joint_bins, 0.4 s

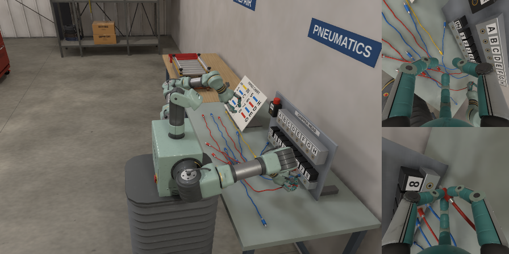R joints 102 0 -134 96 -163 80 107, 636 -11 104, 80 -8 -59, -59 7 -81, 9, tips 0 -10 142, 13 5 144, -13 5 144. L joints 128 86 -101 124 -125 97 9, 448 433 330, 62 0 -79, 79 0 62, 31, tips 0 24 147, 20 -12 147, -20 -11 146. Torso joints 406. Base. Camera -142 -981 1112, 19 83 -52, 98 -20 4

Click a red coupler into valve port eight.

119 117 126 87 146 96 120 0 128 128 128 128 128 127 128 128 128 128 128 128 128 128 129 128 56 128 128 128 128 128 128 128 128 128 127 128 128 128
